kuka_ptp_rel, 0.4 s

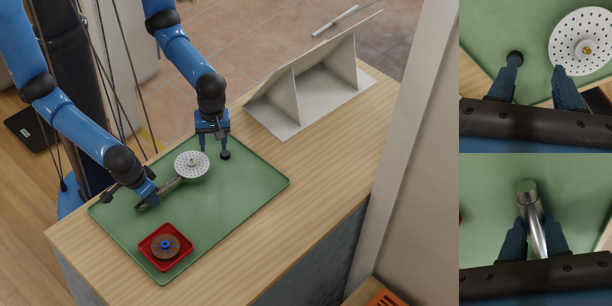R joints -4 2 86 18 -87 -87, 447 -119 24, 0 31 -95, -100 -1 0, 27. L joints -17 6 93 0 -99 157, 459 102 79, 0 0 -100, -63 -77 0, 48. Torso joints 831. Base. Camera 1335 -650 1379, -48 44 -76, 69 73 -1

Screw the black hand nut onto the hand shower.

R: GRIP(0.3)
L: PTP_REL {A1 5.11, A2 -0.30, A3 -3.56, A4 0.00, A5 3.87, A6 -5.11}
